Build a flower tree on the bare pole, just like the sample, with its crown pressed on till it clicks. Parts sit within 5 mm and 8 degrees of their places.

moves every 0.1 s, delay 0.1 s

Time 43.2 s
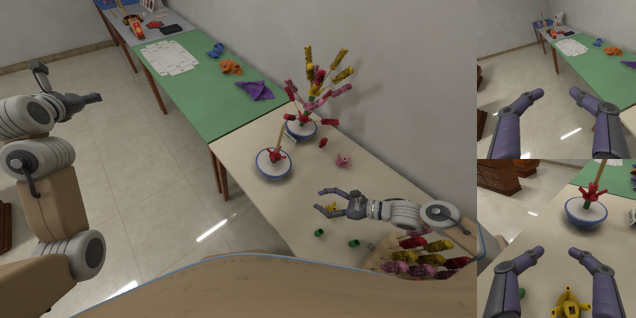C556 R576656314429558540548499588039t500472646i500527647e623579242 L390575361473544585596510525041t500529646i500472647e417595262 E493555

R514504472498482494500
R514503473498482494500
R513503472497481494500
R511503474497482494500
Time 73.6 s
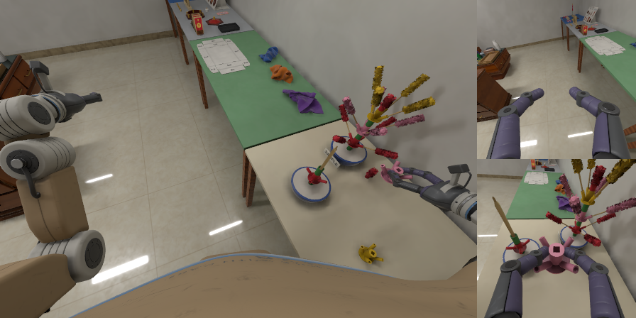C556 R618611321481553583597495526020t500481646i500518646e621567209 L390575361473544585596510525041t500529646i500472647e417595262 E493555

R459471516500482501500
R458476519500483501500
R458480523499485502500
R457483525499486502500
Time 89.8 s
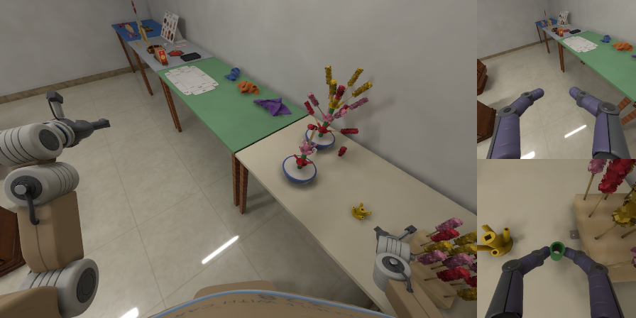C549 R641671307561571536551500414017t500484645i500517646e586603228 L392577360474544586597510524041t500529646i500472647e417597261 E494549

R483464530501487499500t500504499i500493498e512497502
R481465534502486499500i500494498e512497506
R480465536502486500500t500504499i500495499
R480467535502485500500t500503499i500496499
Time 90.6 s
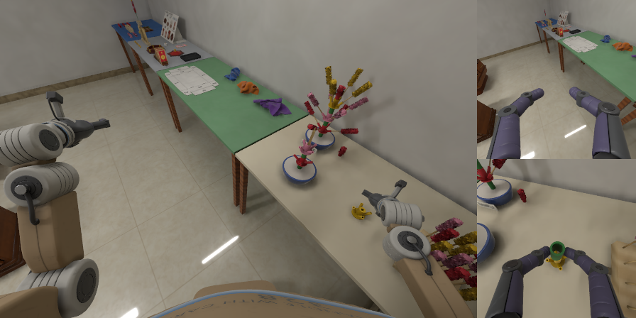C549 R625642335544568559579502439018t500483646i500518646e593602233 L392577360474544586597510524041t500529646i500472647e418597261 E494549

R479467534502486500500t500503499i500495498e498501526
R477467535501487500500e493502531
R476468534501488500500i500495499e490501535
R474468534501489500500t500504499i500495499e488499538
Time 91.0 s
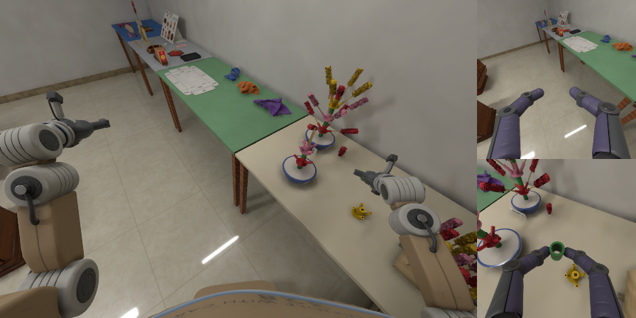C549 R616628351532566568590502456018t500483646i500518646e593602244 L392577360474544586597510524041t500529646i500472647e417597261 E494549

R473470533500491500500i500494499e488497540
R470470534500492500500i500494498e489494542
R469470533499493500500t500503499i500495499e491490542
R468472532499495500500t500502499i500497499
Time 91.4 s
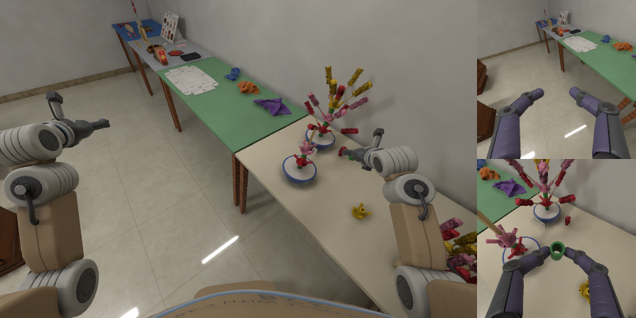C549 R605616366523566571595501469018t500483646i500518646e589600260 L392577360474544586597510524041t500529646i500472647e417597261 E494549

R465473531498497500500i500498499
R465475529498498500500t500501499
R464475529498499500500t500501500i500498500
R466478527498500500500t500502500i500496499
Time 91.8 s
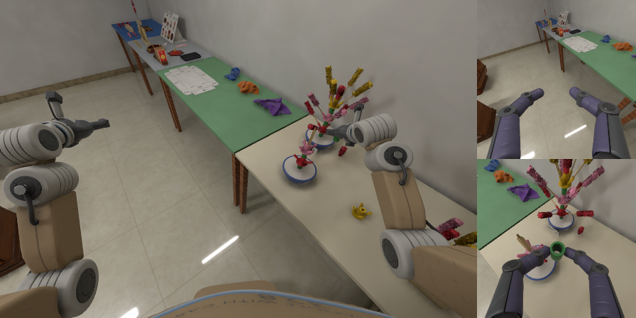C549 R591605379519568571596500474018t500483646i500518646e587594277 L392577360474544586597510524041t500529646i500472647e417597261 E494549

R469482523498500501500t500504499i500493498
R476490517i500494498
R485498510499500500500t500503499i500495499
R493501505i500497499
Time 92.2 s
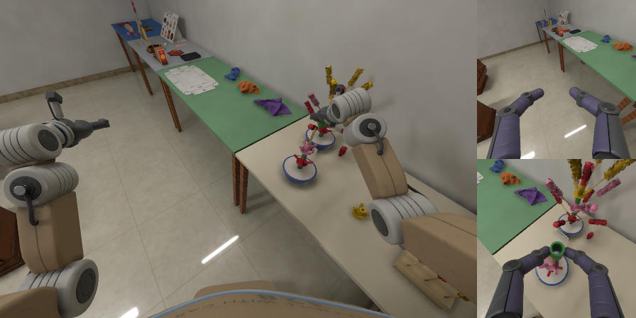C549 R578599390519570568596500473018t500483646i500518646e584585289 L392577360474544586597510524041t500529646i500472647e418597260 E494549

Rt500502499
Ri500498499
Rt500501500
hold
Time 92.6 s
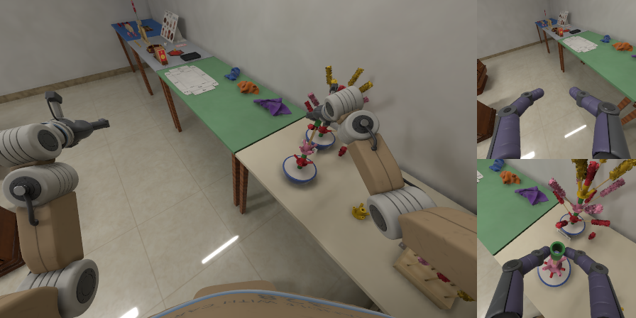C549 R576599391519571568596499473018t500483646i500518646e583583291 L392577360474544586597510524041t500529646i500472647e418597260 E494549

Ri500497499
R499501498t500502499
R498505497501499499500
R499509498i500498500
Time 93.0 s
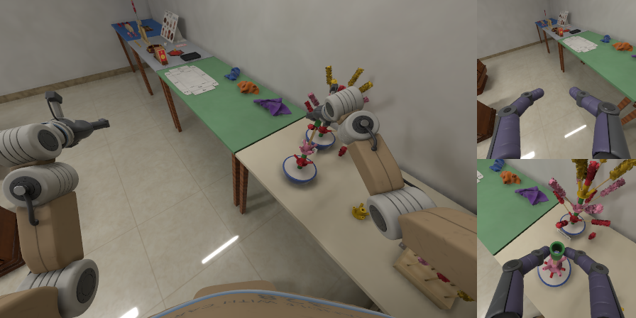C549 R576600391519571568596499473019t500483646i500518646e583584291 L392577360474544586597510524041t500529646i500472647e418597260 E494549

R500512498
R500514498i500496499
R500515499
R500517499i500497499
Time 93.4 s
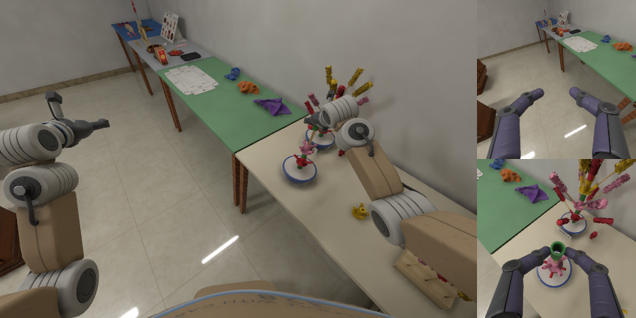C549 R576605391519570569597499474019t500483646i500519647e584585289 L392577360474544586597510524041t500529646i500472647e418597260 E494549

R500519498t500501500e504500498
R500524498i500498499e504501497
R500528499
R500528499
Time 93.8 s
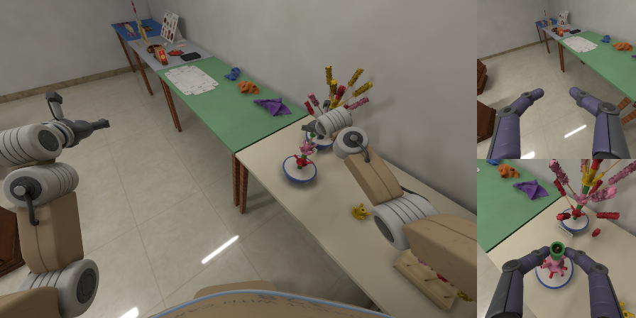C549 R576614391519570569597499474019t500483646i500518646e585586287 L392577360474544586597510524041t500529646i500472647e418597260 E494549

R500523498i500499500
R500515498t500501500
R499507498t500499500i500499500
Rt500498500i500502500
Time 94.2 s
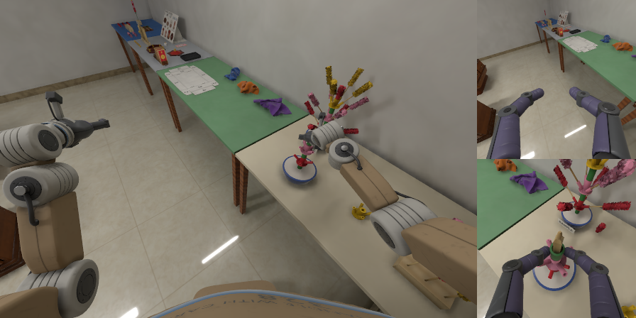C549 R576625391519570569597499474019t500483646i500519647e585588286 L392577360474544586597510524041t500529646i500472647e418597260 E494549

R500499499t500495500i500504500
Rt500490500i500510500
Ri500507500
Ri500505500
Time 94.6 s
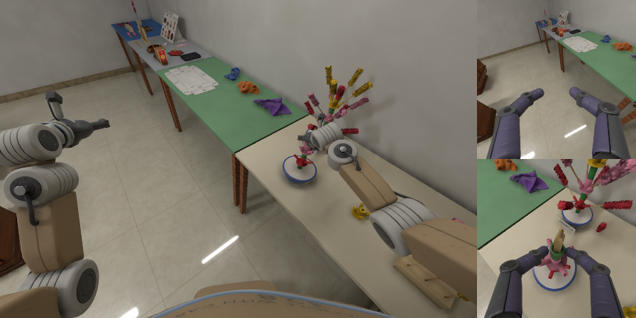C549 R576626391519570569597499474028t500477646i500522647e585588286 L392577360474544586597510524041t500529646i500472647e418597260 E494549

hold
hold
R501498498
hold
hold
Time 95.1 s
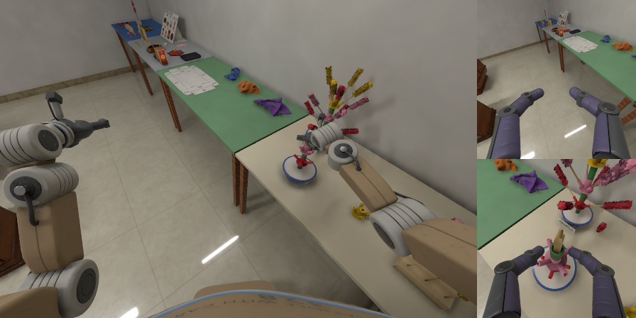C549 R576625391519570569597499474039t500472646i500527647e585588285 L392577360474544586597510524041t500529646i500472647e418597260 E494549

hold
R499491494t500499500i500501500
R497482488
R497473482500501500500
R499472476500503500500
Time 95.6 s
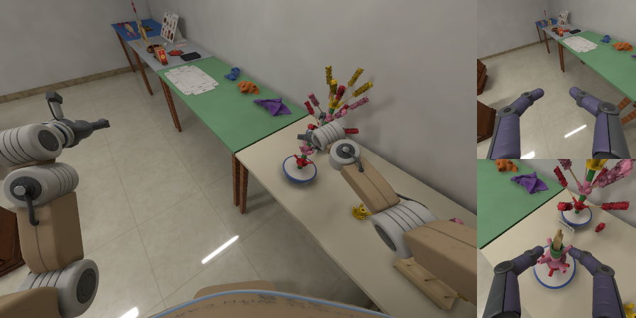C549 R575622389519570569597499474040t500471646i500528647e586589284 L392577360474544586597510524041t500529646i500472647e418597260 E494549

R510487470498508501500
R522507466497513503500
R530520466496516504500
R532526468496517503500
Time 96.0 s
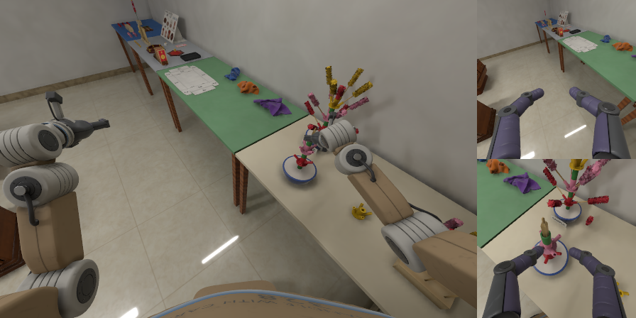C549 R579617377525572565593500464040t500471646i500528647e591591278 L392577360474544586597510524041t500529646i500472647e418597260 E494549

R532528469496517503500
R532528469496517503500
R533527469496517503500
R532527470496517503500
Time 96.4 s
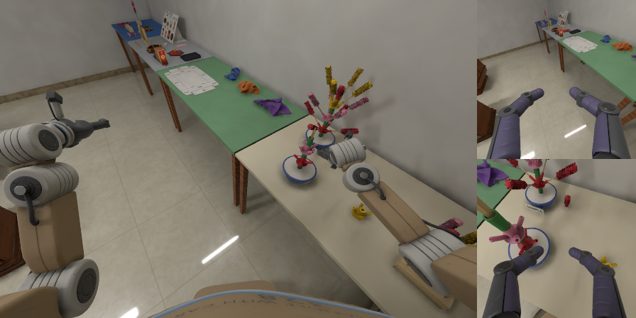C549 R593629364535577553582502443040t500471646i500528647e597594270 L392577360474544586597510524041t500529646i500472647e418597261 E494549

R532527470496517503500
R531527470496517503500
R531526470496517503500e503504487
R531527470496517503500e501504487
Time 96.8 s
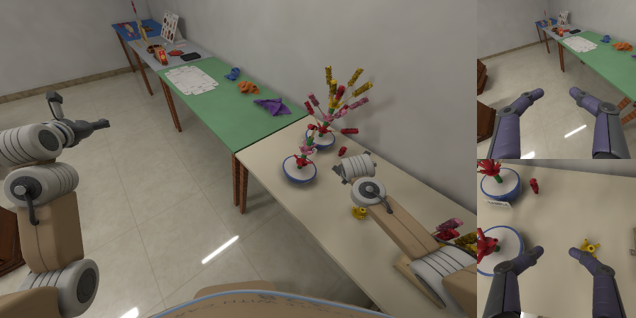C549 R607642351543581539565502424040t500471646i500528647e599596263 L392577360474544586597510524041t500529646i500472647e418597261 E494549

R531526471497516503500
R529524473497515503500
R523519477497512502500
R517514483498509502500
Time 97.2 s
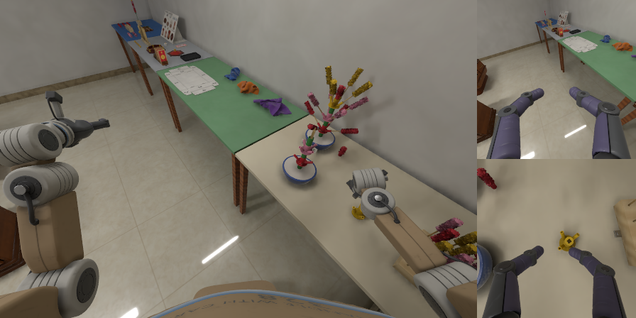C549 R620653339546585524545501411040t500471646i500528647e598598257 L392577360474544586597510524041t500529646i500472647e418597261 E494549

R509506490499505501500
R502501496
hold
hold
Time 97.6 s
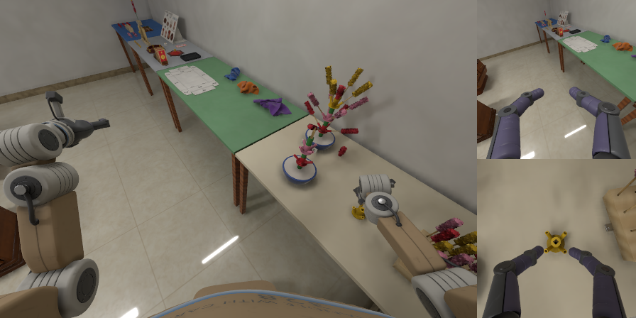C549 R625658334546587519537500407040t500471646i500528647e597599256 L392577360474544586597510524041t500529646i500472647e417597261 E494549

hold
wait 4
R502507501t500503499i500496499
R505516502t500507498i500491498
R506521503t500502499i500497499
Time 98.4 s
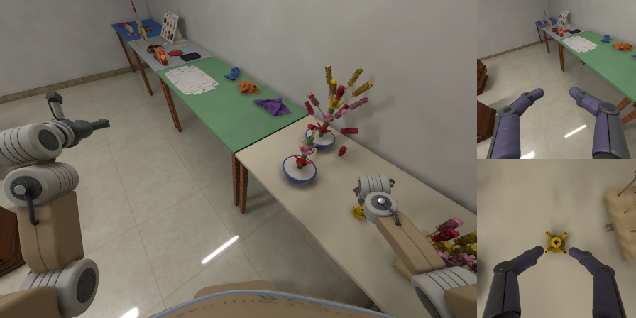C549 R625659335546587518537500407039t500471646i500528647e597599257 L392577360474544586597510524041t500529646i500472647e418597261 E494549

R507521502t500505499i500494499
R507522502t500498501i500504501
R507522502t500503501i500498501
R505519501i500498501
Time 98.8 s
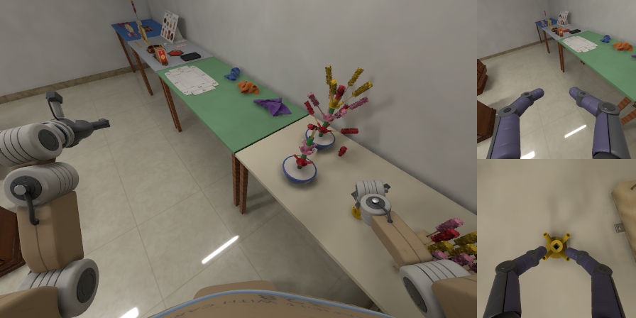C549 R628669336546587518537500407029t500476645i500522645e593599261 L392577360474544586597510524041t500529646i500472647e418597261 E494549

R504515501t500504501
R502507500t500505500i500496500
R501501499t500505500i500496500
Rt500506500i500496500
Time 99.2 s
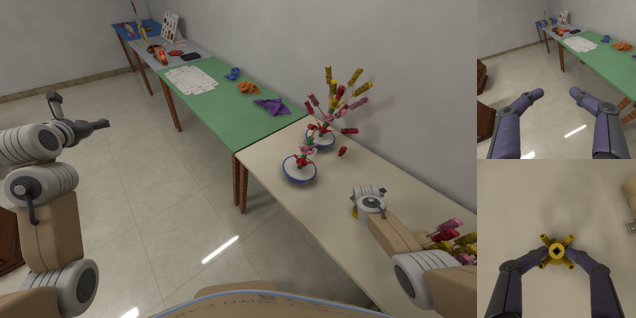C549 R630676337546587518537500407024t500479646i500520646e591598265 L392577360474544586597510524041t500529646i500472647e418597261 E494549

Rt500502499i500496499
Rt500505498i500491497
R499497499t500508496i500486494
R499488499i500487495
R499477500500499500500t500509497i500487496
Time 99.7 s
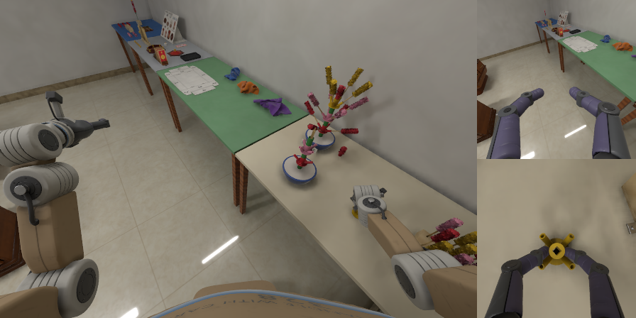C549 R630676337546587519537500407020t500482646i500519646e591598264 L392577360474544586597510524041t500529646i500472647e418597261 E494549

R496466504501495500500
R492459510501491499500i500487496
R488455516501487499500
R485453520501483499500
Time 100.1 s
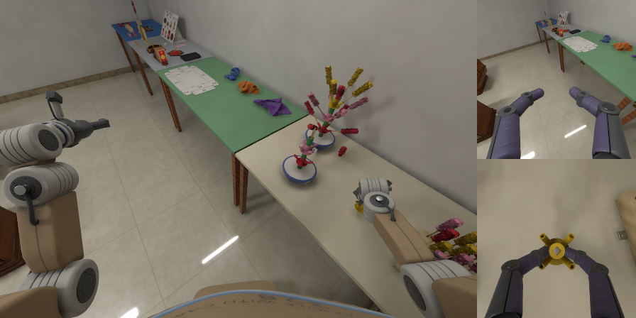C549 R629663339545586523544501410020t500482646i500518646e594599260 L392577360474544586597510524041t500529646i500472647e417597261 E494549

R483451523501481499500
R482452523501481499500
R482453523501481500500
R482453523502480500500
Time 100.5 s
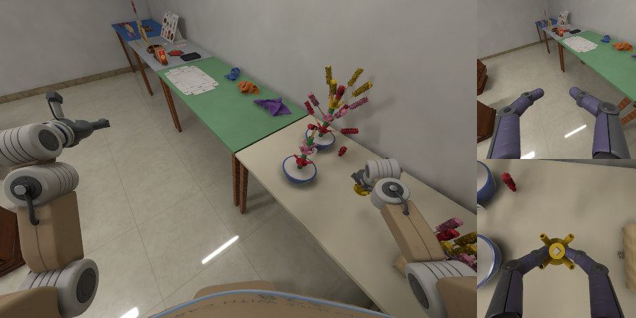C549 R622643349539585535566501425020t500482646i500518646e595598261 L392577360474544586597510524041t500529646i500472647e417597261 E494549

R482453524502480499500
R482453524502481499500
R481454524501481499500
R479456524501480499500
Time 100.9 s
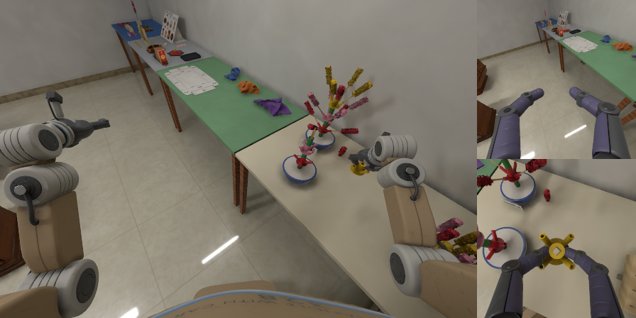C549 R614624360528584547584502447020t500482646i500518646e588598269 L392577360474544586597510524041t500529646i500472647e417597261 E494549

R477460525500480499500
R475463525500481500500
R472466525500481500500
R469470526499480500500
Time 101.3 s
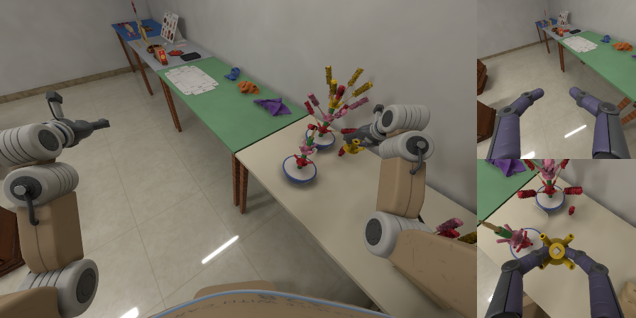C549 R604607371514584553596501473020t500482646i500518646e580591283 L392577360474544586597510524041t500529646i500472647e418597260 E494549

R465476527499480500500
R461481528498481500500
R461487526498483499500
R464490524498484499500
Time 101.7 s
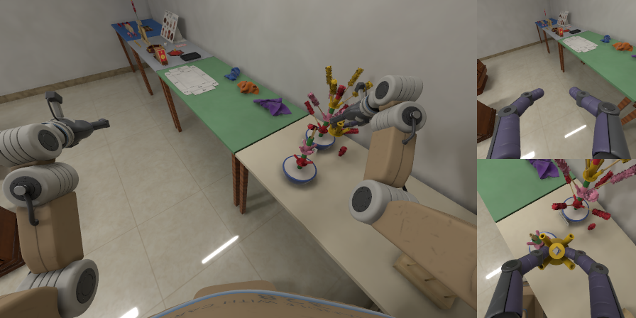C549 R589597383499585553600500502020t500482646i500518646e573581295 L392577360474544586597510524041t500529646i500472647e418597260 E494549

R473498517498488500500
R482504511499492501500
R492504504500496501500
hold
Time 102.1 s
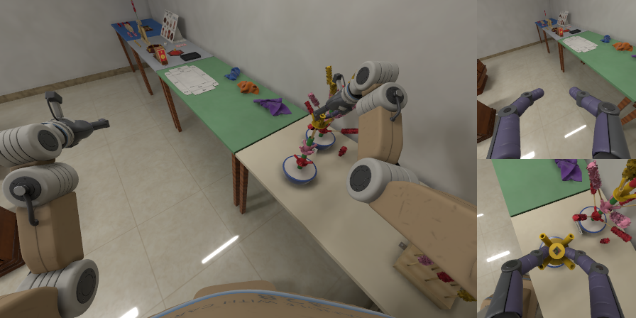C549 R577597391490587549598500520020t500482646i500518646e571572301 L392577359474544586597510524041t500529646i500472647e418597260 E494549

hold
hold
R500499498
hold
R500499497
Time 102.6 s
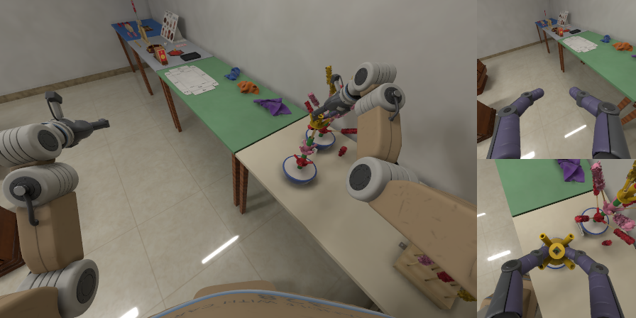C549 R576597392489586549598500521020t500482646i500518646e571572301 L392577359474544586597510524041t500529646i500472647e418597260 E494549

hold
R500499498
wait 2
R500502498500501499500
R500507497500503498500
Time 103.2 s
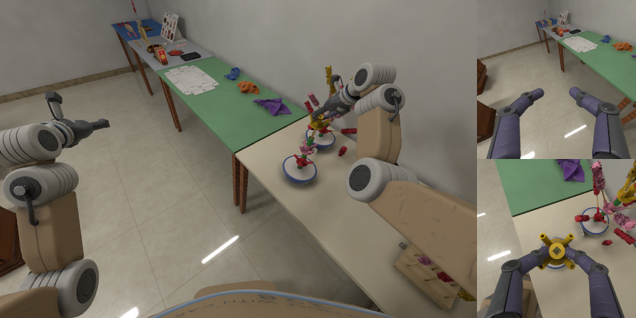C549 R576597392489586549598500521020t500482646i500518646e571572301 L392577360474544586597510524041t500529646i500472647e418597260 E494549

R500512497
R500513498
R500515498
R500514499e506502498
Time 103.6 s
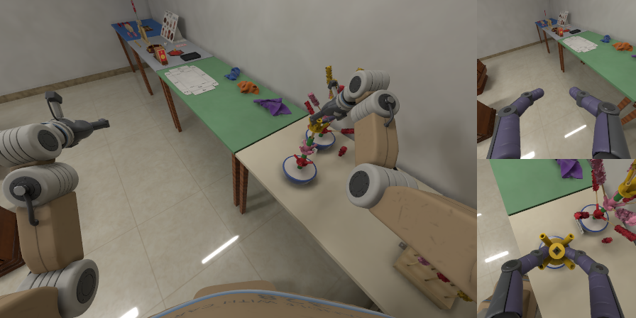C549 R577602391492587549598499519020t500482646i500518646e571575300 L392577360474544586597510524041t500529646i500472647e418597260 E494549

R500515498
R500515498
R500514498
R500512498t500506498i500490497
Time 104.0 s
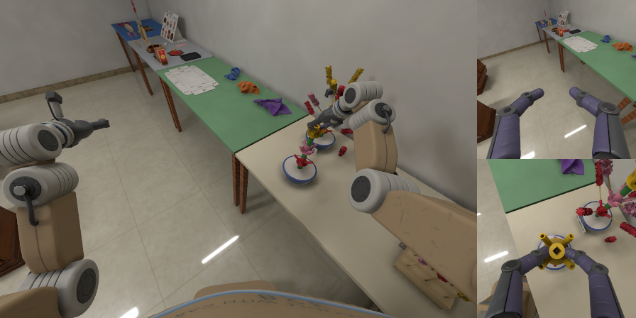C549 R577610391492587549598499519020t500482646i500518646e573577298 L392577360474544586597510524041t500529646i500472647e418597260 E494549

R500508499t500502499i500496499
R500503499t500499500i500501500
Rt500497500i500503500
Rt500495500i500505500
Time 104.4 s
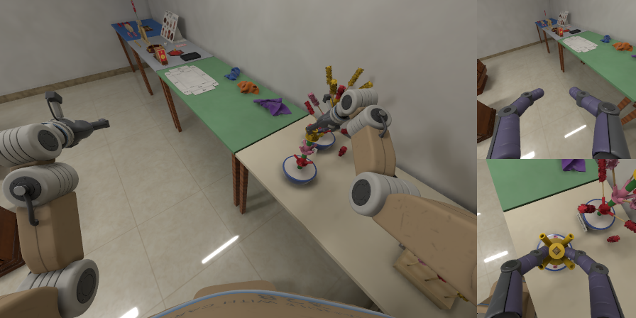C549 R577614391492587549598499519022t500481646i500519647e573578297 L392577360474544586597510524041t500529646i500472647e418597260 E494549

Rt500490500i500510500
Rt500492500i500508500
Ri500505500
Rt500499500
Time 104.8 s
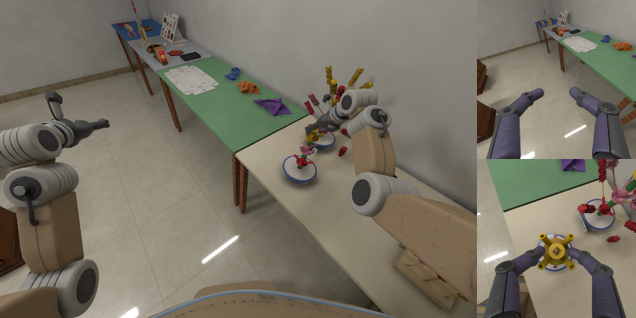C549 R577614391492587549598499519038t500472646i500527647e573578297 L392577360474544586597510524041t500529646i500472647e418597260 E494549

R500497498
hold
hold
hold
R500487495
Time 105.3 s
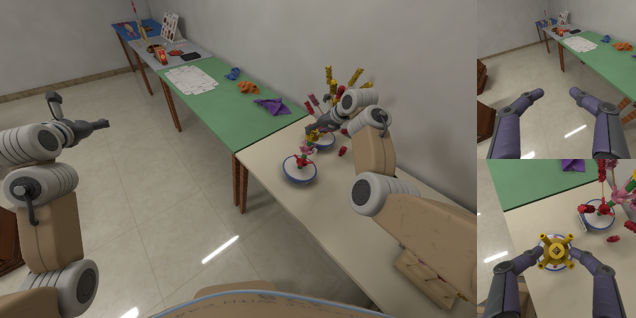C549 R577613391492587549598499519041t500471646i500528647e573578297 L392577360474544586597510524041t500529646i500472647e418597260 E494549

R501476490
R502467485
R505463482501501499500
R518471478504504496500
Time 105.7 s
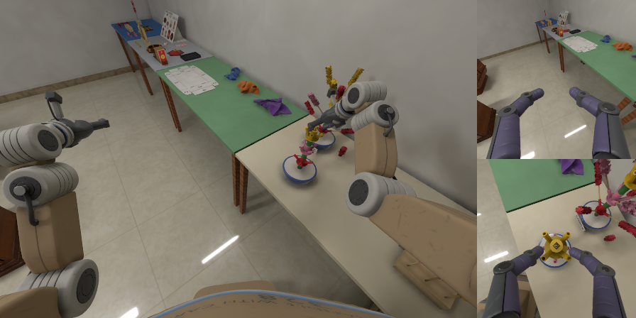C549 R577605388492586550598499519041t500471646i500528647e571579297 L392577360474544586597510524041t500529646i500472647e418597260 E494549

R531483474507507494500
R540493472508509492500
R541497473509509491500
R542499473510509491500
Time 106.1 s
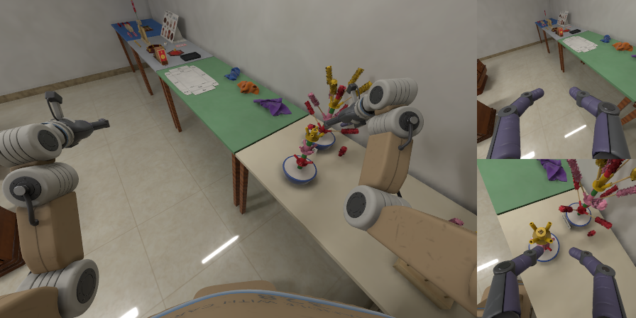C549 R589597378503582557599489509041t500471646i500528647e572586291 L392577360474544586597510524041t500529646i500472647e418597260 E494549

R541499473510510491500
R541501473509510491500
R541502473509509491500
R539503475509509491500
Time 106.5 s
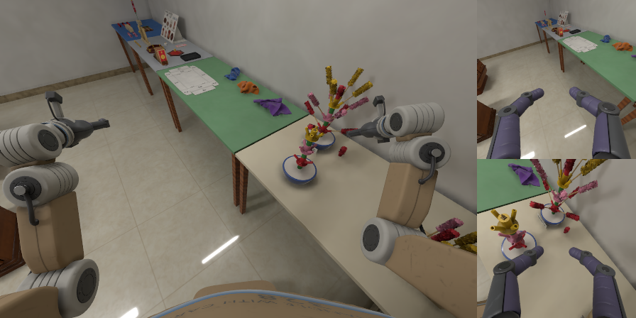C549 R607597368522571567597476493041t500471646i500528647e580595276 L392577360474544586597510524041t500529646i500472647e418597261 E494549

R534503478508508492500
R528503482507506494500e543497463
R521502486506505496500
R511501492
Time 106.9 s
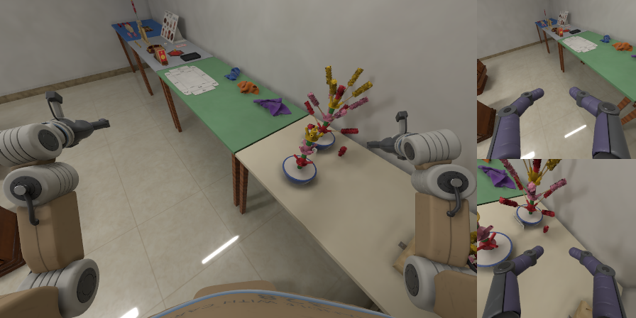C549 R622599359538560571592467479041t500471646i500528647e596598259 L392577360474544586597510524041t500529646i500472647e418597261 E494549

R503500497501501499500
hold
R499498498
R499498498
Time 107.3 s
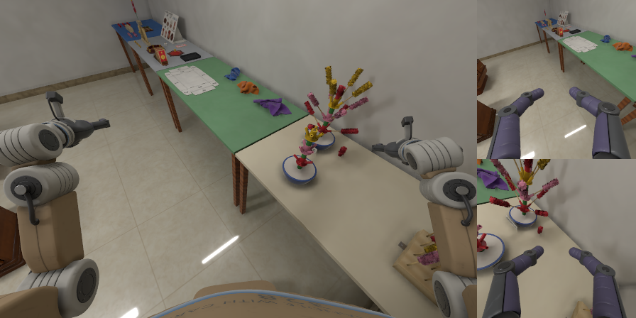C549 R625599357541557571591466475041t500471646i500528647e603596254 L392577360474544586597510524041t500529646i500472647e418597261 E494549

hold
B503501498
B509502495
B517502491
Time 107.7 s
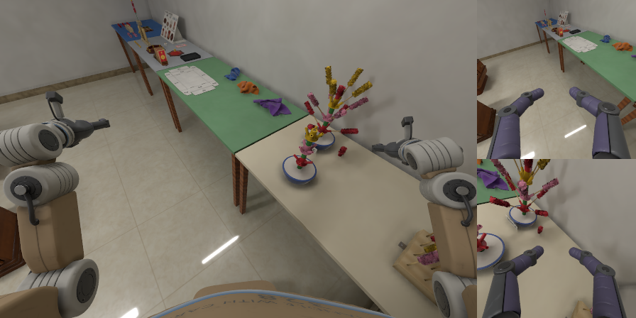C549 R625599357541557571591466475041t500471646i500528647e602596255 L392577360474544586597510524041t500529646i500472647e417597261 E494549

B523503487
B529504483
B534505480
B539505478
